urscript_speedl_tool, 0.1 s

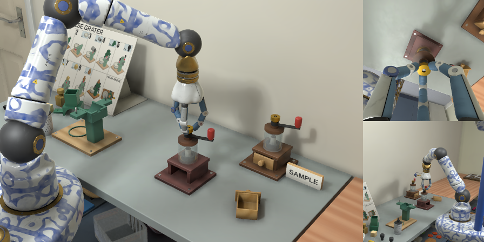R 17 681 1225, 1 100 0, 73 -1 -68, 21, tips 0 -18 146, 18 10 145, -16 8 145. Base. Camera 1708, 0 47 88, 100 0 0

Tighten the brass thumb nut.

speedl(in_tool([0.000, 0.000, 0.000, 0.03, -0.06, 1.92]), a=5)
rq_move(244)
set_thumb([0.000, 0.000, 0.000])
set_index([0.000, 0.000, 0.000])
set_middle([0.000, 0.000, 0.000])
set_base([0.000, 0.000, 0.00])
